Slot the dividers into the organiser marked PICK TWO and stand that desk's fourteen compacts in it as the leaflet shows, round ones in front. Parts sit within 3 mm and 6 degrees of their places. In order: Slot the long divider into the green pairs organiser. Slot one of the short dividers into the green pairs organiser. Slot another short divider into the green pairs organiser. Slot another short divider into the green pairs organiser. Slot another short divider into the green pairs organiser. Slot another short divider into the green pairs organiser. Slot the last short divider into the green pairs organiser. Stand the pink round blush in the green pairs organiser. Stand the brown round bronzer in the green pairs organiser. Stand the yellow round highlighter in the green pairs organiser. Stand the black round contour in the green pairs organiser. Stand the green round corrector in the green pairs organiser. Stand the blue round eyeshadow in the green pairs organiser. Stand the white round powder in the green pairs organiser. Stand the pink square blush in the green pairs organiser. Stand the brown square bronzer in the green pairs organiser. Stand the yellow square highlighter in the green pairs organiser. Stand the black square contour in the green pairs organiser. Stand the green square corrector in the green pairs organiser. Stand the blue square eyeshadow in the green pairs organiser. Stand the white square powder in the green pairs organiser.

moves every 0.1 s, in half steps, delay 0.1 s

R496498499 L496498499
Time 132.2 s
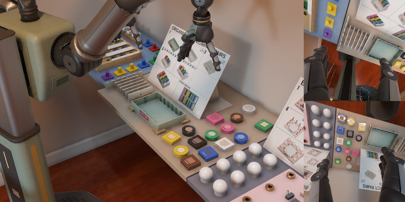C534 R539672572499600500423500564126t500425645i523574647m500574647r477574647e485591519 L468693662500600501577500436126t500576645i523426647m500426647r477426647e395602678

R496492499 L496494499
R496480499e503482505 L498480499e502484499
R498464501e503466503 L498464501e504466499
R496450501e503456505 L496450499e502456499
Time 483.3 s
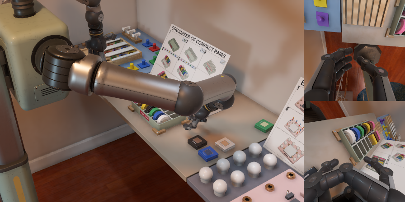C534 R528735580447565555497434575063t500450643i523456548m500531647r477455545e520655486 L436716651500600500554500416010t500515645i523487647m500487647r477487646e374616680

R510500473521454466500
R508500472523452467500
R508500472523452467500
R509500475523454467500
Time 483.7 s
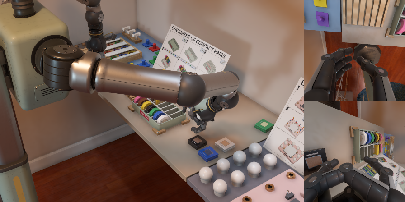C534 R530736574446569548456428554063t500450643i523456548m500531647r477455545e521649488 L436716651500600500554500416010t500515645i523487647m500487647r477487646e374616680

R506500475523454467500
R506500475524452465500
R506500475524454465500
R506500475523454467500
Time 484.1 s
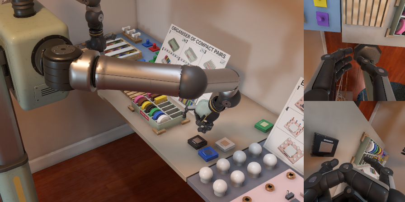C534 R532736568448574542426436521063t500450643i523456548m500531647r477455545e522644488 L436716651500600500554500416010t500515645i523487647m500487647r477487646e374616680

R507500474521454466500e502468497
R509500475522454464500
R507500474524452465500
R504500474523454467500
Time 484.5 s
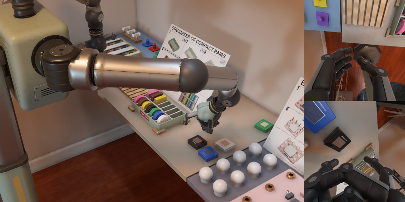C534 R535737563454580539411458482063t500450643i523456548m500531647r477455545e522637485 L436716651500600500554500416010t500515645i523487647m500487647r477487646e374616680

R506500475523454467500
R506500475522456469500e498492480
R504500479518464476500e499498483
R502500485512476481500
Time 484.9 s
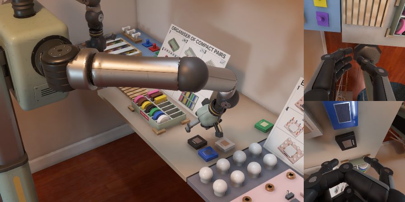C534 R536737558460583538416484447063t500450643i523456548m500531647r477455545e522633481 L436716651500600500554500416010t500515645i523487647m500487647r477487646e374616680

R501498494507486488500
R500498496503492495500
R499498497
hold
